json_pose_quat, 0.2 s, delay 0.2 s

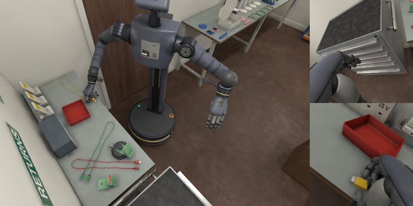R 353 -378 -4, 8 23 -97, 95 -31 0, 17, tips 17 24 107, 17 70 108, 6 43 74, -10 40 66, -22 39 60. L 432 457 322, 0 0 -100, -100 0 0, 96, tips 15 12 123, 21 -106 124, 4 -106 125, -13 -107 122, -28 -104 102. Base. Camera 1020 323 1107, -58 -17 -79, -33 94 4
{"right": {"position": [0.353, -0.378, -0.004], "rotation": [0.071, -0.804, -0.582, -0.100], "gripper": 0.017, "thumb": [0.017, 0.024, 0.107], "index": [0.017, 0.070, 0.108], "middle": [0.006, 0.043, 0.074], "ring": [-0.010, 0.040, 0.066], "little": [-0.022, 0.039, 0.060]}, "left": {"position": [0.432, 0.457, 0.322], "rotation": [0.000, 0.707, -0.707, 0.000], "gripper": 0.096, "thumb": [0.015, 0.012, 0.123], "index": [0.021, -0.106, 0.124], "middle": [0.004, -0.106, 0.125], "ring": [-0.013, -0.107, 0.122], "little": [-0.028, -0.104, 0.102]}, "base": [0.000, 0.000, 0.000]}

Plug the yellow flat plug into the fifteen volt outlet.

{"right": {"position": [0.351, -0.385, -0.007], "rotation": [0.071, -0.805, -0.581, -0.099], "gripper": 0.018, "thumb": [0.015, 0.023, 0.107], "middle": [0.006, 0.043, 0.075], "ring": [-0.010, 0.040, 0.067], "little": [-0.021, 0.039, 0.060]}}
